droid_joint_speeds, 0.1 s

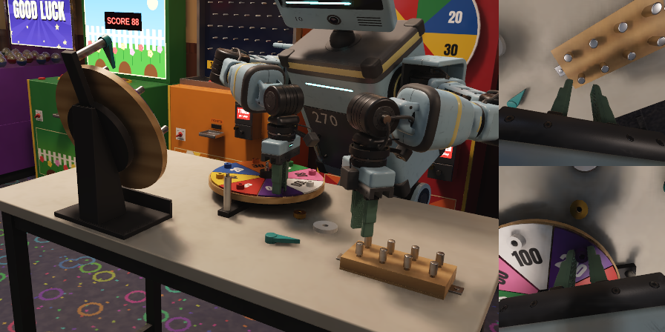R joints 127 -9 -100 72 -79 82 -29, 474 127 902, 0 0 -100, 94 33 0, 19. L joints 117 59 -83 83 89 -95 -2, 558 428 928, 0 0 -100, 43 90 0, 30. Torso joints 380. Base. Camera 1312 956 1304, -64 -71 -29, -75 66 3

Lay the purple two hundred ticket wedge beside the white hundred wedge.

[-0.01, -0.04, -0.01, -0.05, 0.00, 0.02, -0.02, 1.00, 0.00, 0.00, 0.00, 0.00, 0.00, 0.00, 0.00, 0.73, 0.000, 0.000, 0.000, 0.00]
